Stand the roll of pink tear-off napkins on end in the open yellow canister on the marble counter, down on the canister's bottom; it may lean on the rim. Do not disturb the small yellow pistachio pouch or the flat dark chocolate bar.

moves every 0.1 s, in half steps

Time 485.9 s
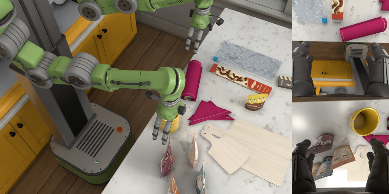C556 R505761394500600500551500586126t518426647i518574647m482574647r482426647e433714419 L540761495500600500449500414126t518574647i518426647m482426647r482574647e467719514

R496498499 L497498501t500499500i500501500m500501500r500499500
R492494487500502500500 L495502494500506500500t500494500i500506500m500506500r500494500
R486490471500506500500e501504484 L493506486500514500500t500488500i500512500m500512500r500488500e502502497
R475484447500512500500 L491512474500522500500t500488500i500512500m500512500r500488500
R466478426500516500500 L489514463500532500500t500491500i500511500m500511500r500489500
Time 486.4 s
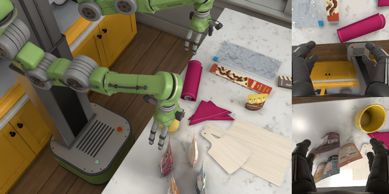C556 R502758386500600500556500583126t518426647i518574647m482574647r482426647e433714416 L539763492500600500439500421108t518562647i518438647m482438647r482562647e467719513

R457472413500520500500 L484516455500538500500t500494500i500511500m500511500r500489500
R453474413500520500500 L484516453500540500500t500495500i500504500m500504500r500496500
R449478415500520500500 L485516454500540500500t500495500i500504500m500504500r500496500
R447482418500520500500 L487514455498538499500t500496500i500500499m500500499r500500499
R448486424500518500500 L486516457498538499500t500495501i500517500m500517500r500483500
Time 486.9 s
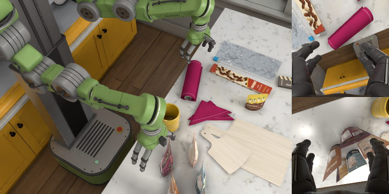C556 R490753363500600501571499571126t518426647i518574647m482574647r482426647e427710406 L536767479500600500415500448092t518554647i518446647m482446647r482554647e467723508

R451490433500516500500 L486516457500540500500t500501500i500502500m500502500r500498500
R459494450499514502500 L488516458500540500500t500499499i500502500m500502500r500498500
R473498469497510501500 L488518458498538499500t500499499i500495500m500495500r500505500
R486498485 L486522459498538499500
L488524461500540500500
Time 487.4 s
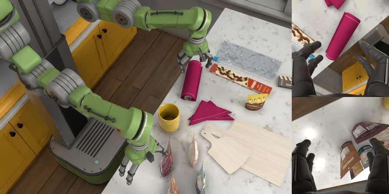C556 R482752353500600500576500564126t518426647i518574647m482574647r482426647e424710400 L533773468500600500402500482087t518552646i518449647m482449647r482551647e466728504

R496496502500500500500 L489526463500540500500
L489530466500538500500
L490532472498538499500
L491536474498538499500
L492532483498530499500
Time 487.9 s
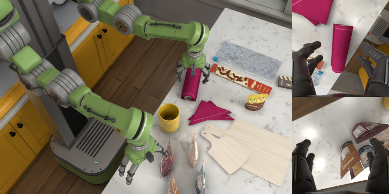C556 R482752353500600500576500564126t518426647i518574647m482574647r482426647e423710400 L531782459500600500402500517087t518552646i518449647m482449647r482551647e466734499

L496522492500520500500
L497510498500510500500
L498502499
L497500501
hold
hold
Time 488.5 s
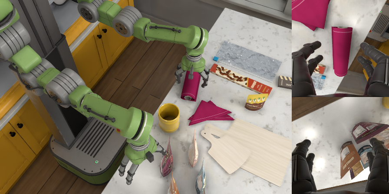C556 R482752353500600500576500564126t518426647i518574647m482574647r482426647e423710400 L531784458500600501403500524087t518552646i518449647m482449647r482551647e466736499

hold
L498498503
R498498503 Le504522498
L498498503
Le504516498
R496498502
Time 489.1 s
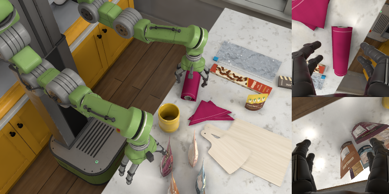C556 R482752354500600500576500564126t518426647i518574647m482574647r482426647e424710400 L530784459500600500403500524087t518552646i518449647m482449647r482551647e466738499

L496498502
L497498501t500494500i500503500m500503500r500497500
L494516501t500492500i500504500m500504500r500496500
L492532502i500504500m500504500
R498498503 L490550500t500498500i500504500m500504500r500496500
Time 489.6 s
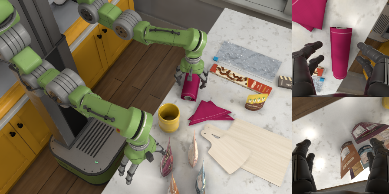C556 R482752353500600500576500564126t518426647i518574647m482574647r482426647e423710400 L530789458500600501403500524076t518544646i518453647m482453647r482548647e465740499

L492558502i500504500m500504500r500496500
L494560501i500505500m500505500r500496500
L496554502t500499500i500505500m500505500r500495500
L496540502t500497500i500505500m500505500r500495500
L496524502t500495500i500505500m500505500r500495500
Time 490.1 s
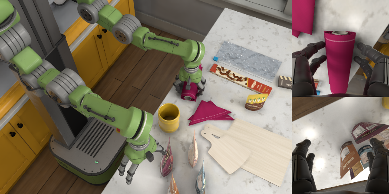C556 R482752354500600500576500564126t518426647i518574647m482574647r482426647e423710400 L529802458500600501403500524068t518543647i518459647m482459647r482541647e464747500

L497510501t500495500i500505500m500505500r500495500
Lt500495500i500505500m500505500r500495500
Lt500495500i500505500m500505500r500495500
Lt500495500i500505500m500505500r500495500
Lt500495500i500505500m500505500r500495500
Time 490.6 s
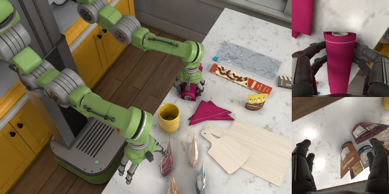C556 R482752354500600500576500564126t518426647i518574647m482574647r482426647e423710400 L529803458500600500403500524055t518536647i518464647m482466647r482536647e463748500

Lt500495500i500505500m500505500r500495500
Lt500495500i500505500m500506500r500495500
Lt500495500i500506500m500506500r500494500
Lt500495500m500506500
Lt500495500i500506500m500506500r500494500
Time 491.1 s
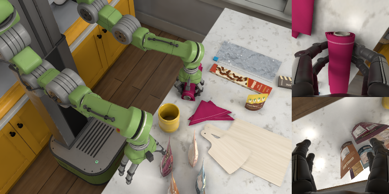C556 R482752354500600500576500564126t518426647i518574647m482574647r482426647e423710400 L529803458500600500403500524043t518528647i518470647m482473647r482530647e463748500

Lt500495500i500506500m500506500r500494500
Lt500495500i500506500m500506500r500494500
Lt500495500i500506500m500506500r500494500
Lt500495500i500506499m500507499r500494499
Lt500494500i500506499m500508499r500493499
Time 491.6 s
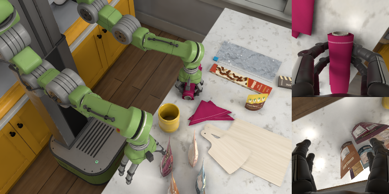C556 R482752354500600500576500564126t518426647i518574647m482574647r482426647e423710400 L529803458500600500403500524031t518523647i518475647m482477648r482524647e464748500

Lt500494500i500506500
Lt500493499m500507499r500494499
Lt500498499i500506500m500503499r500494500
Li500502499
Lt500489496i500515495m500515495r500487496
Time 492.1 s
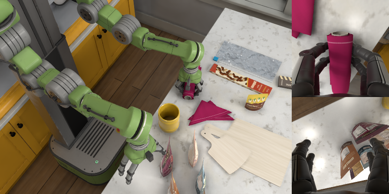C556 R482752354500600500576500564126t518426647i518574647m482574647r482426647e423710400 L529803458500600500403500524029t518522647i518476647m482477648r482523648e463748500

Lt500475489i500533484m500534484r500468484
Lt500464480i500548470m500548469r500453470
Lt500465479i500547468m500548467r500454468
Lt500475485i500535476m500538473r500464475
Lm500536475r500466477
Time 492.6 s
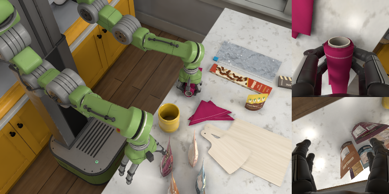C556 R482752354500600500576500564126t518426647i518574647m482574647r482426647e423710400 L529803458500600501403500524000t518507642i518492641m482492642r482508641e463748500

hold
Lm500537474r500465477
Lt500475484
Li500536475
L499498502
hold
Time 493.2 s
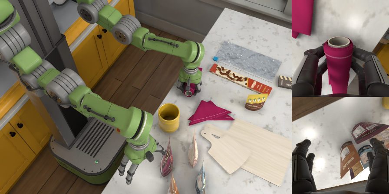C556 R482752354500600500576500564126t518426647i518574647m482574647r482426647e423710400 L529803458500600500403500524000t518507642i518492642m482492642r482508642e463748500

L499494502r500464476e503486499
L499482502497500501500e506482499
L497464501496500502500t500474484
L494438501490500508500m500538473
L494412498483502510500r500464475
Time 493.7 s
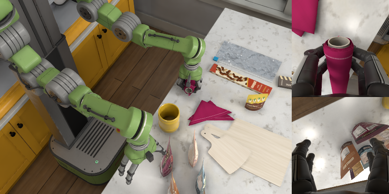C556 R482752353500600500576500564126t518426647i518574647m482574647r482426647e423710400 L528796458498600497403499524000t518507643i518492642m482492643r482508642e464743501

L491400489478502514500t500474483m500538472
L485398480475502515500i500537474m500539472
L478402468474502516500
L475408459476502518500
L472412449473504518500e518450491
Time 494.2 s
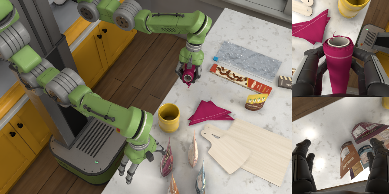C556 R482752354500600500576500564126t518426647i518574647m482574647r482426647e423710400 L524771451485596476404492526000t518507643i518492642m482492643r482508642e467729502

L469418445472504520500
L467426439469504520500
L464434435469502520500
L464444435468502519500
L463454436467502521500
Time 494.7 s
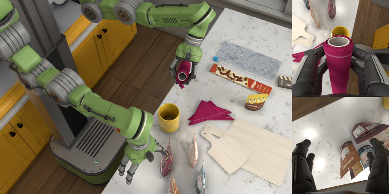C556 R482752354500600500576500564126t518426647i518574647m482574647r482426647e423710400 L515752433469582453407484532000t518507643i518492642m482492643r482508642e469720500

L465460438467504521500
L468464440467504521500
L472468442468502519500
Re504498498 L472470445468502519500e508520488
L473476448468502519500
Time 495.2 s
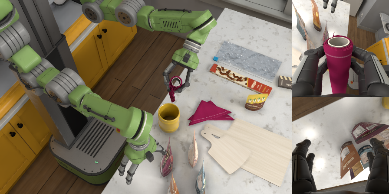C556 R482752354500600500576500564126t518426647i518574647m482574647r482426647e423709400 L507742416454559433412478541000t518507643i518492642m482492643r482508642e470721498

L475486454470502519500
L484494467477502513500
L490502483486500507500
L495502494493500503500
hold
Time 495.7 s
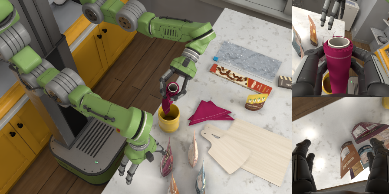C556 R482752353500600500576500564126t518426647i518574647m482574647r482426647e423709400 L503741408448542425415476546000t518507643i518492642m482492643r482508642e471726496

hold
hold
hold
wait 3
L494508505499500497500
L493518507502502494500
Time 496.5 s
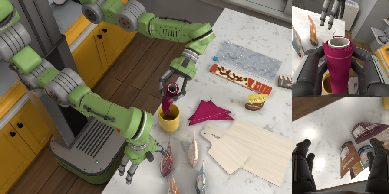C556 R482752353500600500576500564126t518426647i518574647m482574647r482426647e423709400 L503742409449542425414477546000t518507643i518492642m482492643r482508642e470726496

L493526503502502494500
L496526492
L497522483498500499500
L499516477
L499514477494500498500
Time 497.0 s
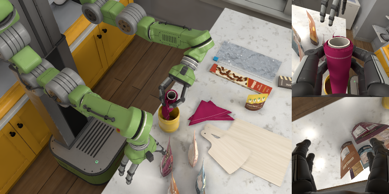C556 R482752353500600500576500564126t518426647i518574647m482574647r482426647e423709400 L503748405449543426414479547000t518507643i518492642m482492643r482508642e470729495

L500520483488500499500
L498528506478500500500
L497538529470498499500
L497548539467498499500
L497554539470500499500
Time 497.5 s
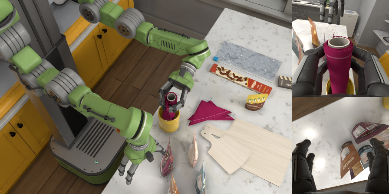C556 R482752354500600500576500564126t518426647i518574647m482574647r482426647e423709400 L503758408449526418414491550000t519507643i518492642m482492643r482508642e468738499

L498554535474500499500
L498546528478500500500
L498532518484500502500
L496518509
L497506505497502501500
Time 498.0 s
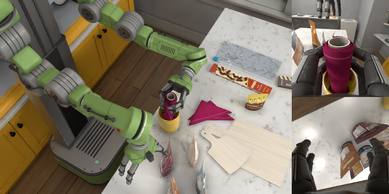C556 R482752353500600500576500564126t518426647i518574647m482574647r482426647e423709400 L502767413449513415414498551000t519507643i518492642m482493643r482508642e467745503

hold
hold
hold
hold
hold
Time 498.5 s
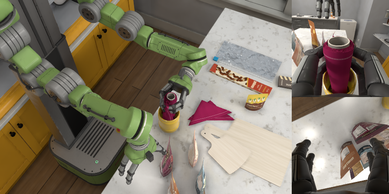C556 R482752354500600500576500564126t518426647i518574647m482574647r482426647e423709400 L502767413449513415414498551000t519507643i518492642m482493643r482508642e467745502

hold
hold
L498498503
hold
hold
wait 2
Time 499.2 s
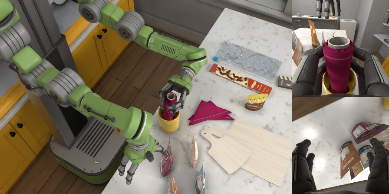C556 R482752354500600500576500564126t518426647i518574647m482574647r482426647e423709400 L502767413449513415414498552000t519507643i518492642m482493643r482508642e467745502

hold
hold
hold
hold
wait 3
Lt500474483i500536475m500537472
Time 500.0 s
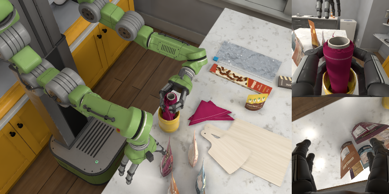C556 R482752354500600500576500564126t518426647i518574647m482574647r482426647e423709400 L502767413449513415414498552000t519507643i518492642m482493643r482508642e467745502

Lt500487493i500522488m500524486r500478488
Lt500515503i500490503m500490502r500510503
Lt500536504i500465505m500465504r500535505
Lt500541503i500458504m500459503r500540504
Lt500529500i500467502m500465501r500534501
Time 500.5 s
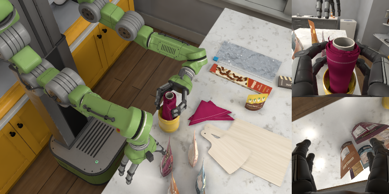C556 R482752354500600500576500564126t518426647i518574647m482574647r482426647e423709400 L502767413449513415414498552065t519542647i518462647m482462647r482539648e467745502

Lt500510499i500485499m500485499r500514499
Li500496500
L499498504m500501500r500499500
L508496520t500499500
L520492538i500501500
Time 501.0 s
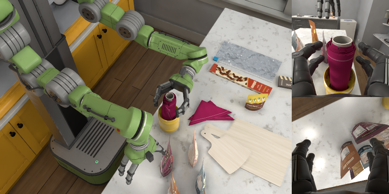C556 R482752353500600500576500564126t518426647i518574647m482574647r482426647e423709400 L504766416449513415414498551077t519547646i518453647m482453646r482546646e467745503

L532482560
L542468574
L540458576
L536450568
L525458548
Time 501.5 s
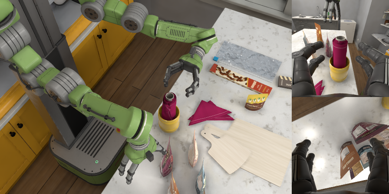C556 R482752354500600500576500564126t518426647i518574647m482574647r482426647e423709400 L514757433449513415414498551076t519546646i518454647m482454646r482546646e472741509

L516470530
L505484513
hold
L497498501
hold
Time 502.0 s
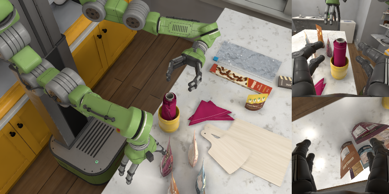C556 R482752354500600500576500564126t518426647i518574647m482574647r482426647e423709400 L516755435449513415414498551076t519546646i518454647m482454646r482546646e474739511

hold
hold
hold
hold
hold
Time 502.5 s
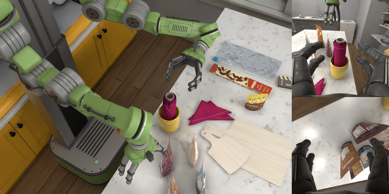C556 R482752354500600500576500564126t518426647i518574647m482574647r482426647e423709400 L516755435449513415414498552076t519546646i518454647m482454646r482546646e474738511

done
